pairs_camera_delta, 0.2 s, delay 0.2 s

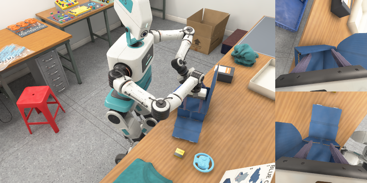R 339 110 1289, 7 74 67, -94 -18 30, 77. L 425 -13 1455, 64 67 37, 74 -42 -52, 88. Base. Camera 1058, -6 -74 -67

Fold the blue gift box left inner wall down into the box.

R: position x=+1 y=+11 z=+8 rotation rx=-0.3 ry=-0.4 rz=+0.4 grip=+1 | L: position x=+2 y=-8 z=+1 rotation rx=+2.1 ry=-0.8 rz=+1.3 grip=+1 | base forward=+0 left=+0 turn_left=+0.0
